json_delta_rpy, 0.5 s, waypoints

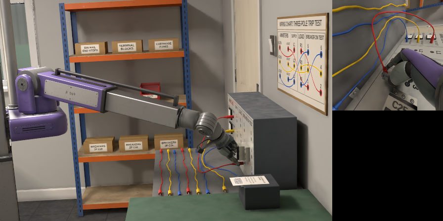R 732 -474 865, 58 -33 -74, 31 93 -17, 0, tips 18 40 121, 18 61 122, 7 33 71, -8 29 65, -17 31 58. Base. Camera -71 -1974 1391, 32 93 -18, 94 -34 -5

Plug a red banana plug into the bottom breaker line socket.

{"arm": {"position": {"x": 14.5, "y": -6.6, "z": -1.3}, "rotation": {"roll": -0.1, "pitch": -0.1, "yaw": 0.0}, "thumb": {"thumb_x": 0.9, "thumb_y": 27.8, "thumb_z": -15.5}, "index": {"index_x": 3.0, "index_y": -30.1, "index_z": -12.9}, "middle": {"middle_x": 0.0, "middle_y": 0.0, "middle_z": -0.5}, "ring": {"ring_x": -0.9, "ring_y": 0.0, "ring_z": -2.4}, "little": {"little_x": 1.3, "little_y": 0.0, "little_z": -0.5}}, "base": {"forward": 0.1, "left": 0.0, "turn_left": 0.0}}
